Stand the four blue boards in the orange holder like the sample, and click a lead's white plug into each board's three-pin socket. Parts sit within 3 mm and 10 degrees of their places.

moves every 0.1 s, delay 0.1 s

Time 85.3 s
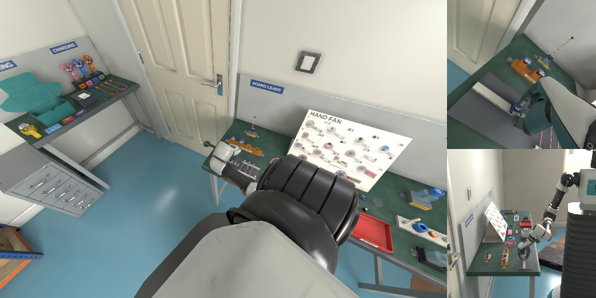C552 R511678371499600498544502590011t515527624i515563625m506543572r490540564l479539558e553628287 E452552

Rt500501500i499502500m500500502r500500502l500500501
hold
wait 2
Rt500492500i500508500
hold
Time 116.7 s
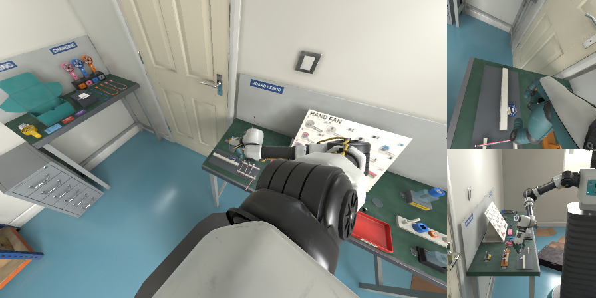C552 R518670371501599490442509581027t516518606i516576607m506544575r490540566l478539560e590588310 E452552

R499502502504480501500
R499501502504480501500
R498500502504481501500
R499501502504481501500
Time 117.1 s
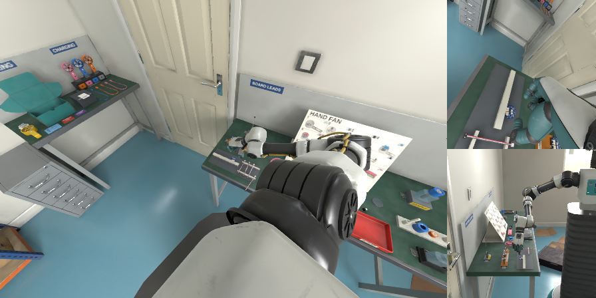C552 R518671372501600496421504562027t516518606i516576607m506544575r490540566l478539560e590585312 E452552

R499504502503483501500
R499508501502486501500
R499513500502492501500
R499517499501496500500
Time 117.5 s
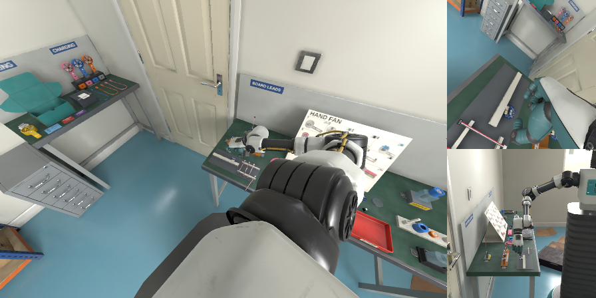C552 R518674373500600499410500544027t516518606i516576607m506544575r490540566l478539560e589585314 E452552

R499517499
R499513499
R499507499
hold
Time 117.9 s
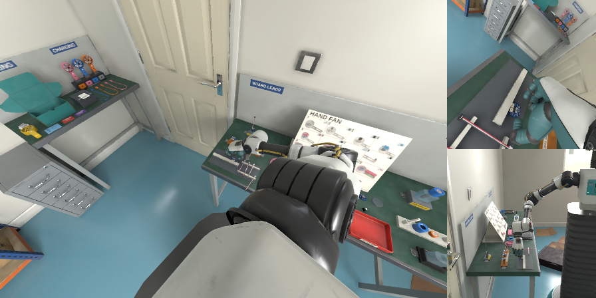C552 R518681373500600500409500542027t516518606i516576607m506544575r490540566l478539560e586595310 E452552

hold
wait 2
R499500499
R499502498
R499505498
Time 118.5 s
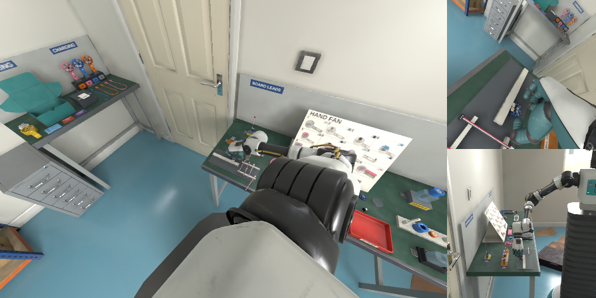C552 R518682373500600500409500542027t516518606i516576607m506544575r490540566l478539560e585596309 E452552

R499507498
R499507499
R499505499
R499503500
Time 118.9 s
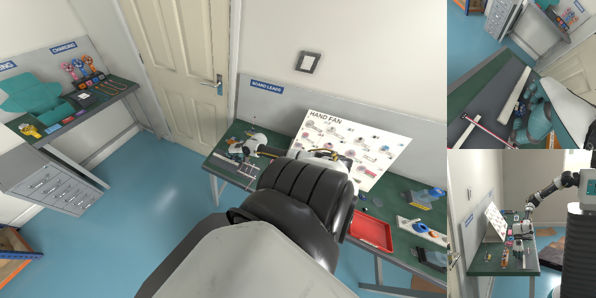C552 R518685373500600500409500542027t516518606i516576607m506544575r490540566l478539560e583600307 E452552

hold
R499501499
hold
hold
Rt500505500i500495500
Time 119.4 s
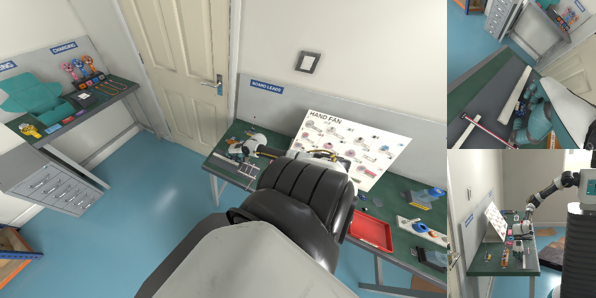C552 R518685373501600500409501542027t516518606i516576607m506544575r490540566l478539560e583601307 E452552

hold
Ri500495500
Ri500495501
Ri501495500
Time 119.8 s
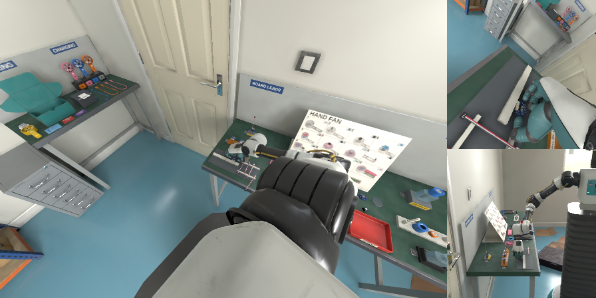C552 R518685373501600500409501542020t516522606i517570608m506544575r490540566l478539560e583601307 E452552

Rt500498500i500495500
Rt500496500i501495500
Ri501495500
Rt500499500i500499499
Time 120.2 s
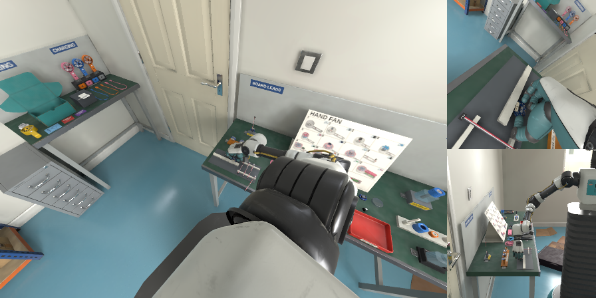C552 R518685373500600500409500542017t516522606i518565608m507544575r490540566l478539560e583601307 E452552

Rt501503500i500499499m500500498r500500499l500500499
Rt501504499i500498498m500500497r500500497l501500497
Rt501504499i501497499m500500497
Ri501495498m500500497r500500497l501501497
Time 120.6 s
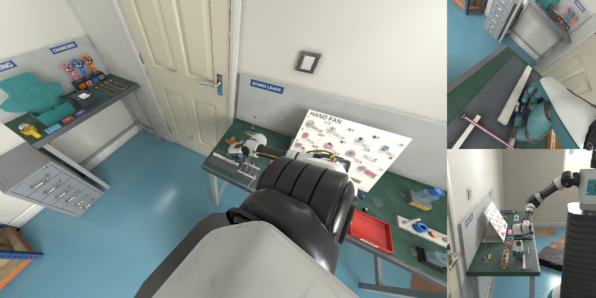C552 R518685373500600500409500542016t516524606i517566608m507544572r490540564l479539558e583601307 E452552

Rm500500497r500500497l500500498
Rm500500497r500500497l500500498
Rm500500497r500500497l500500498
hold
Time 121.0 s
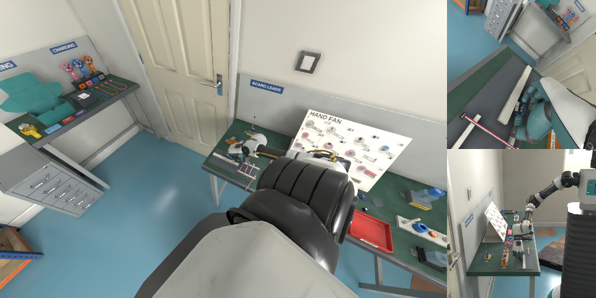C552 R518685373500600500409500542016t517524607i518566608m507544568r490540560l479540555e583601307 E452552

Rm500500497r500501498l500501498
R499498499
R499495499
R499492499m500501499r499501499l500501499
R499490499
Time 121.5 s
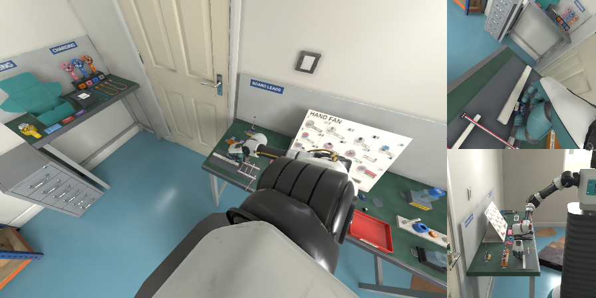C552 R518685373500600500409500542016t517524607i517566608m507544565r491541558l479541553e583600307 E452552

R498490499
R498492499
hold
hold
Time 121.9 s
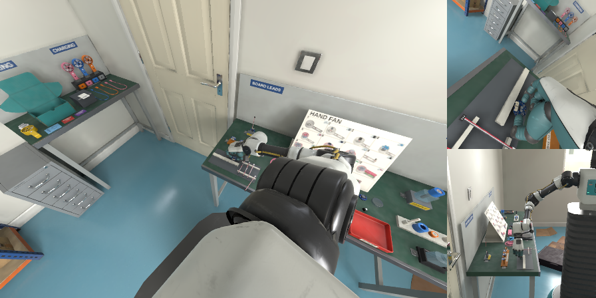C552 R518682373500600500409500542017t517524607i517566608m507545565r490542558l478541552e585597309 E452552

hold
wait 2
R499493499
R500487499
R501481500
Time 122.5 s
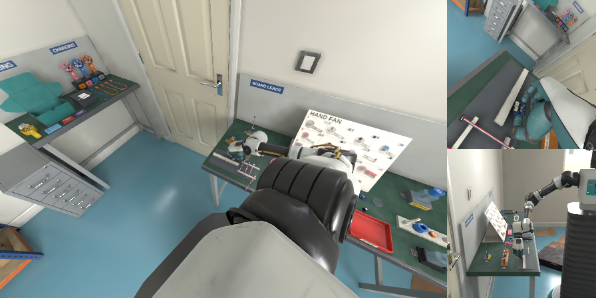C552 R518680373500600500409500542017t517524607i517566608m507545565r490542558l478541552e586596309 E452552

R503479501500501500500
R511482503499502500500
R520489506499503501500
R527494509499504501500
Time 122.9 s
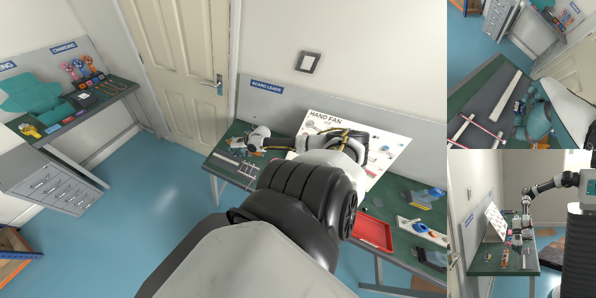C552 R523673374500600499410500544017t517524607i517566608m507545565r490542558l478541552e590579317 E452552

R529496509499505501500
R524497507499504500500
R516497505
R512498503499502499500
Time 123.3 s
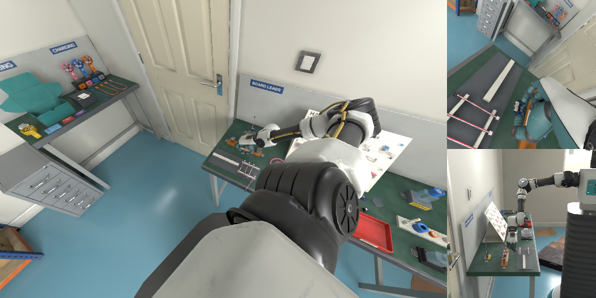C552 R533673378499600498413500549017t517524607i517566608m507545565r490542558l478541552e586564326 E452552

R510497501499502500500t499503498i501494498r500501500
R510497501499502500500e494494506
R510496501499502501500e492491509
R516498505499503500500
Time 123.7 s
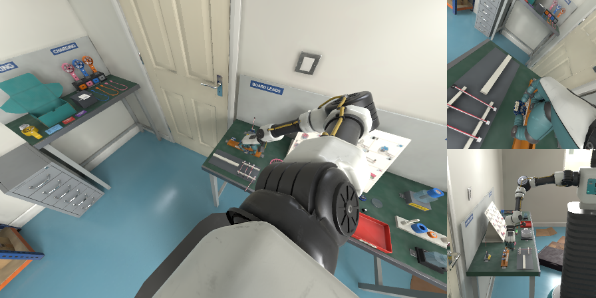C552 R534676380498600497415500552016t517524607i517566608m507545565r490542558l478541552e580563328 E452552

R522494509499504500500
R528494510499504501500
R531495509499504501500
R529497508499504501500
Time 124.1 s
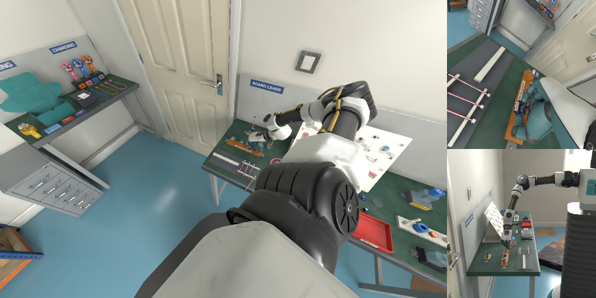C552 R546673383497600496416500555016t517524607i517566609m507545565r490542558l478541552e583559330 E452552

R524499506499503501500
R516502503499502500500
R508504501
R501504500
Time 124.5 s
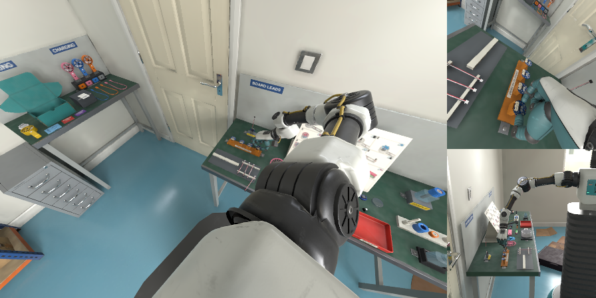C552 R555674386496600495418500558016t517524607i517566609m507545565r490542558l478541552e585563327 E452552

R498503499
hold
hold
hold
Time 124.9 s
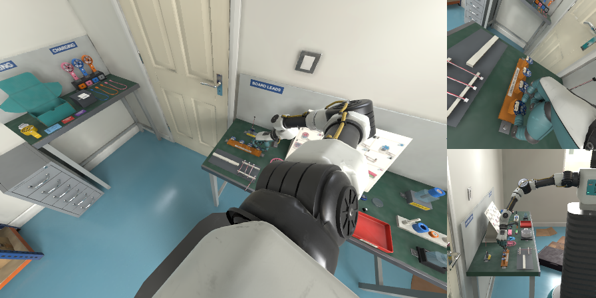C552 R555676386496600495418500558016t517524607i517566608m507545565r490542558l478541552e586567325 E452552

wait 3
Rt499501499i500497499
Rt500499500i500499500
Rt500498500i500502500
R500498499t500496500i500505500
Rt499491502i499512500m500499502r500500502l500500502
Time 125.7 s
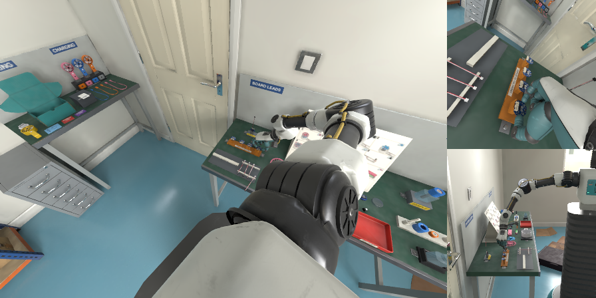C552 R555676386496600495418500558019t516522607i517568608m507545565r490542558l478541552e586567325 E452552

Rt499493501i498511500m500499505r500500503l500499504
Rm500500506r500498506
Rt500499500m500500506l501498504
Rm500500504
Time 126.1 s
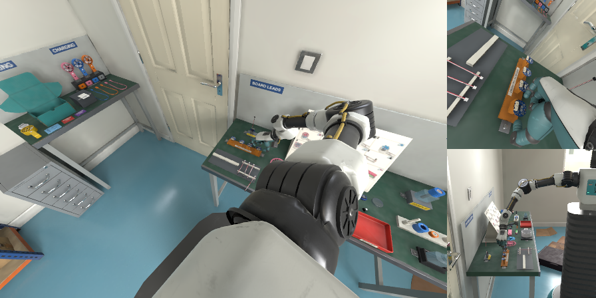C552 R555676386496600495418500558031t515515608i516579608m507544570r490541562l478540556e586567325 E452552

Rm500500503r500500502l501499503
Rr500500502
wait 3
R499496498500500501500
R499494498499499501500
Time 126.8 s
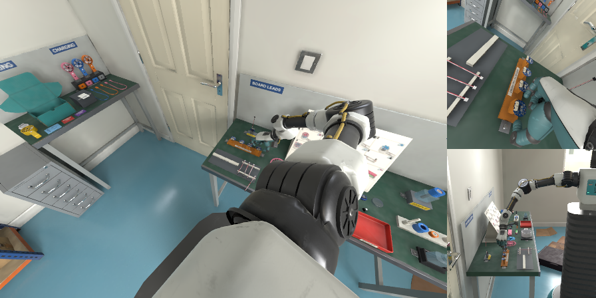C552 R555676386496600495418500558032t516515608i516579608m507544574r490540566l479539559e586567325 E452552

R499491499498497501500
R499488500497494501500
R498486500495491502500
R496484500493487503500
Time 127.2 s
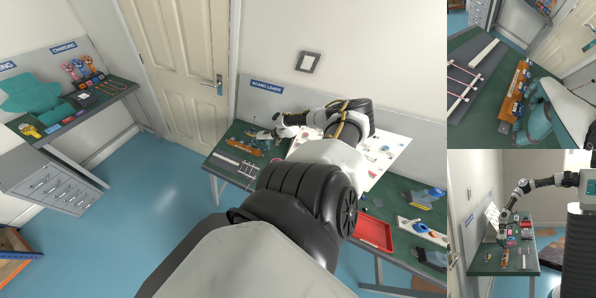C552 R555674386495600493416500555032t516515608i516579608m507544574r490540566l479539559e586567326 E452552

R496484500493487503500
R496487500494489502500
R497491499496493501500
hold
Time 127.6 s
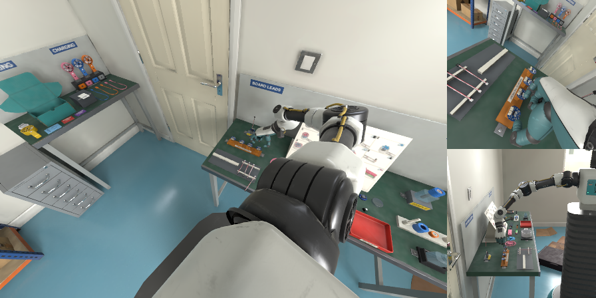C552 R554669387493598483408501540032t516515608i516579608m507544574r490540566l479539559e584572325 E452552

hold
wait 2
R499497498
R499496497
hold
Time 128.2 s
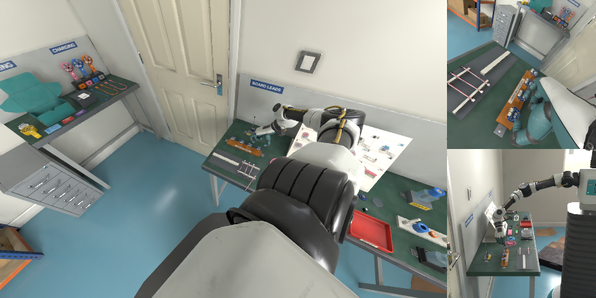C552 R553668387494598481407501537032t516515608i516579608m507544574r490540566l479539559e584573325 E452552

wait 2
Rt500499501i500501502
Rt501496507i499506509
Rt504487514i499516515
Rt500479514i500520513
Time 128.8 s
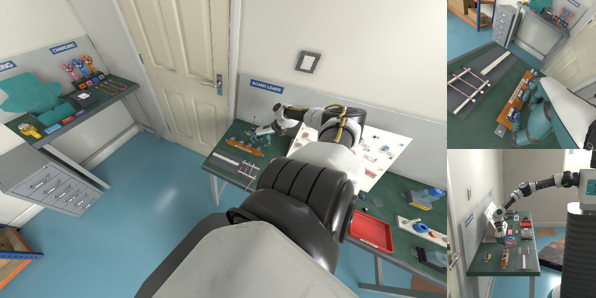C552 R553668386494598481407501537034t516514610i515582612m507544574r490540566l479539559e584572325 E452552

Rt497479508i501514506
Rt500486501i501509499
Rt499494499
Ri500503499
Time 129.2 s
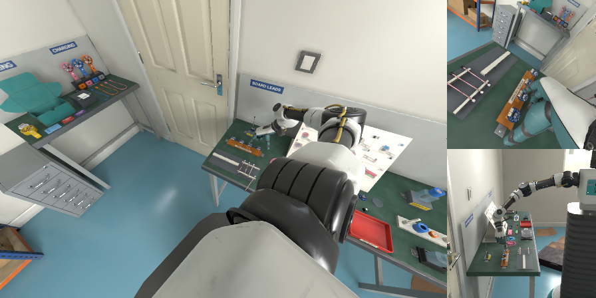C552 R553668386494598481407501537069t516490624i515602625m507544574r490540566l479539559e584572325 E452552

hold
hold
R496497498501497497500t500511501i500488501
R492495498503493495500i500488501
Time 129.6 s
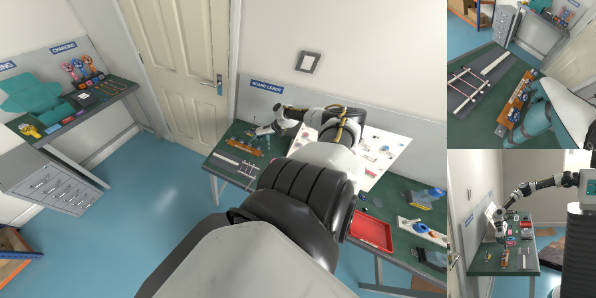C552 R553668386494598481407501537072t515488623i515605624m507544574r490540566l479539559e584572325 E452552

R488493499504489492500t500514500i500487500
R485493499505487489500t500512500i500489500
R483493499506486488500t500513500i500487500
R483492498506485488500t500514500i500487500
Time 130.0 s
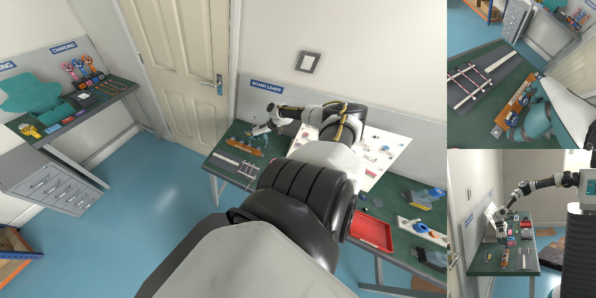C552 R550666387506599486404509525047t515504624i515588625m507544574r490540566l479539559e584570327 E452552

R483492498507485488500t500512500i500490500
R482493497509486488500i500495500
R481494497510487489500t500502500i500497500
R481493497511487490500t500502500i500499500
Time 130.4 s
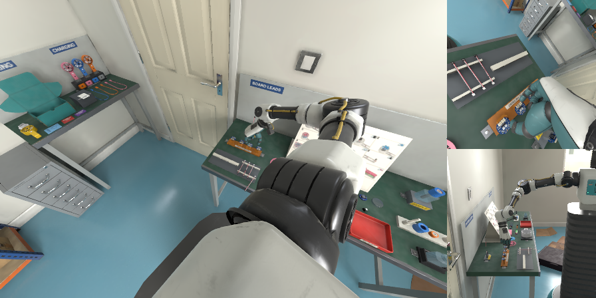C552 R544664387524597498403524507026t515519624i515574625m507544574r490540566l479539559e584567328 E452552

R481494496512487491500i500496500m500500499l500500499
R481494496513488491500i499500500m500500501l500500501
R479494496515489492500i500501500m500500501l500500501
R477494496517491495500
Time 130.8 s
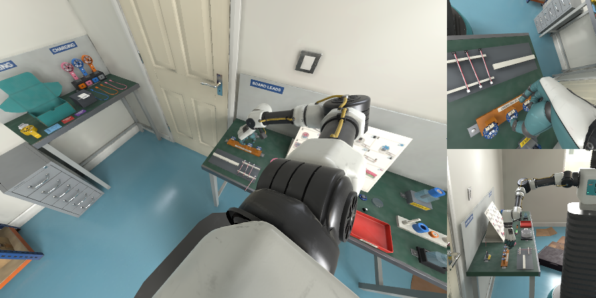C552 R537662387535592519407537495023t515520624i515572625m507544574r490540566l479539559e584566328 E452552

R477495496518493498500
R477495497518496500500
R477495498519500503500
R477495498519503506500
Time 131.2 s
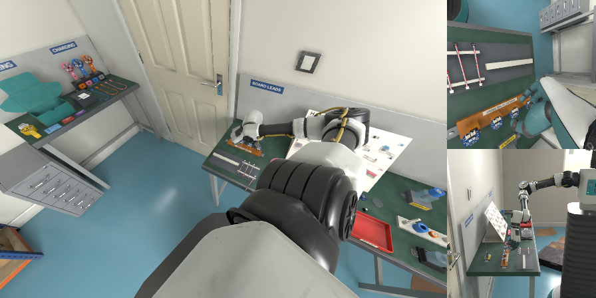C552 R528661386536583543409542496024t515520624i515574625m507544575r490540566l478539560e587574322 E452552

R478496498518506507500
R478497499516508508500
R479498499515509509500
R480498499514510510500
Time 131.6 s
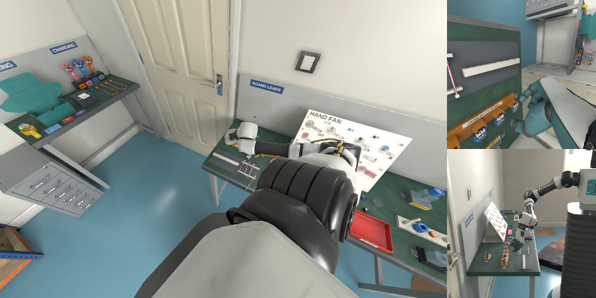C552 R518659387532573560406530514024t515520624i515574625m507544575r490540566l478539560e585599306 E452552

R480498500514511509500
R479498500514512509500
R478499500514512508500
R478500500513512507500
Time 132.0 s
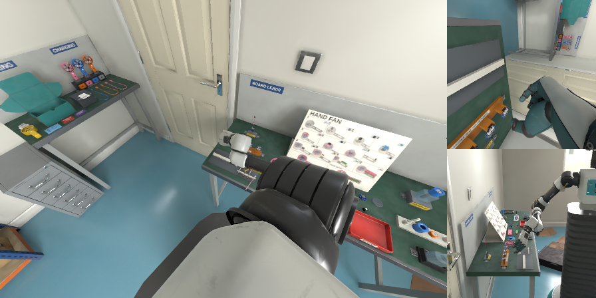C552 R511658387533566567406515531024t515520624i515574625m507544575r490540566l478539560e577613296 E452552

R480499499511510505500
R485499499509508503500
R492499500505504502500
hold
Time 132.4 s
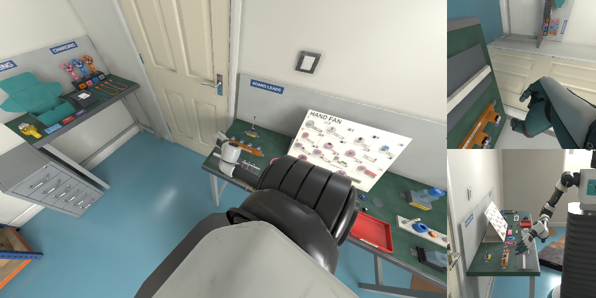C552 R505658387538558572411502546024t515520624i515574625m507544575r490540566l478539560e563625287 E452552

hold
hold
hold
R499498499
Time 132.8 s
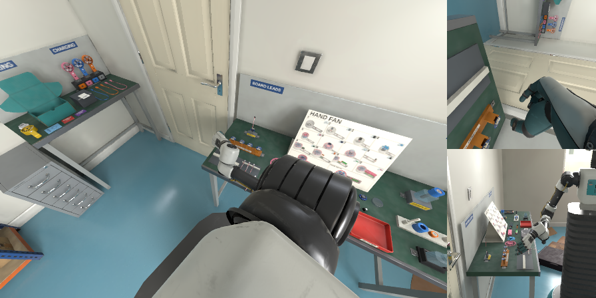C552 R504658387538558572412500547024t515520624i515574625m507544575r490540566l478539560e562625286 E452552

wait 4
R499499500
R499499501
hold
R499499500
hold
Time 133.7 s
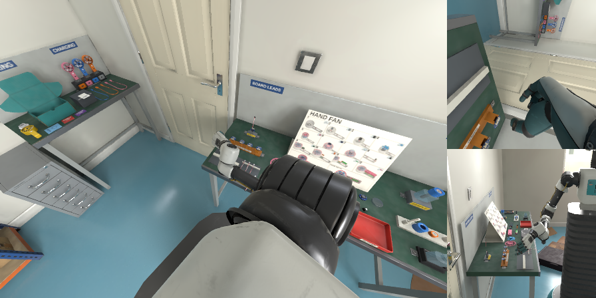C552 R504658388538558572412500547024t515520624i515574625m507544575r490540566l478539560e562625286 E452552

hold
B500497498
B500489493
B500477485
R502501502500500500500 B499468479
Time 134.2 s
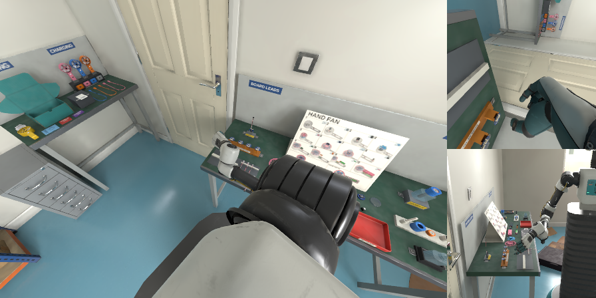C552 R506658389539557572412500547024t515520624i515574625m507544575r490540566l478539560e563625287 E452552

R503501503 B499464476
B499465477
B500471482
B500482489
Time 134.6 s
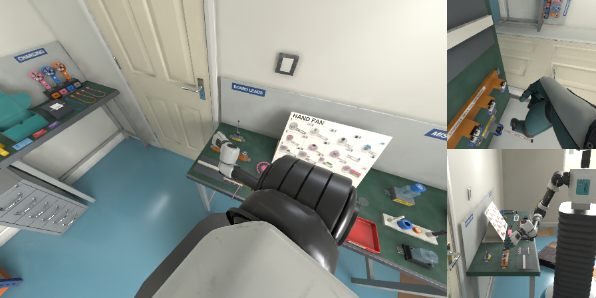C553 R503657389540558571413500549024t515520624i515574625m507544575r490540566l478539560e557623285 E452552

hold
hold
hold
hold
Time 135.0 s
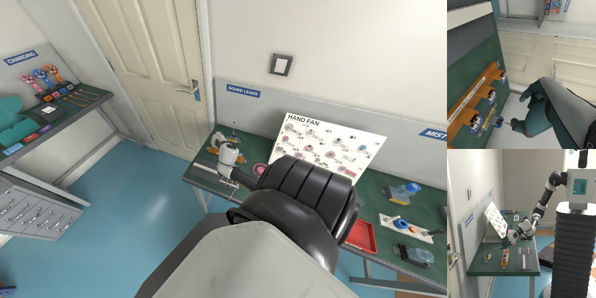C553 R499657385540557572413500549024t515520624i515574625m507544575r490540566l478539560e555624282 E452552

hold
hold
hold
hold
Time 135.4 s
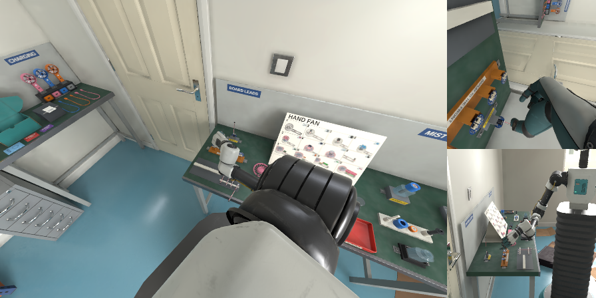C552 R501658387540558571413500549024t515520624i515574625m507544575r490540566l478539560e556624284 E452552

hold
hold
hold
R491503500502499499500
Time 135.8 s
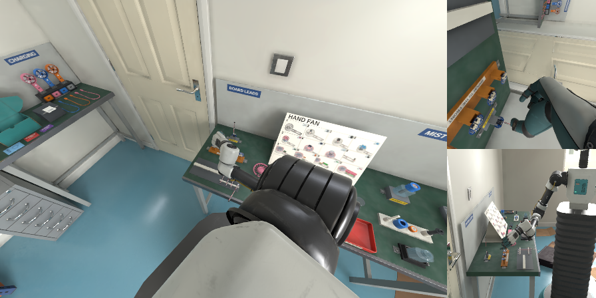C552 R500657386540557571413500549024t515520624i515574625m507544575r490540566l478539560e556624284 E452552

R482508500505498499500
R471517500507496498500
R466524500508495497500
R469528500506495496500
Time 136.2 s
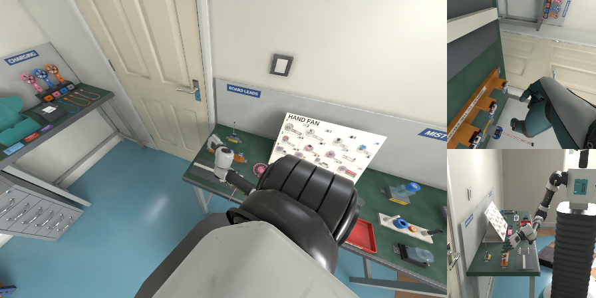C552 R492662387539551577411499546024t515520624i515574625m507544575r490540566l478539560e549627281 E452552

R477526500504496497500
R488518501
R496511502501499500500
R500505502
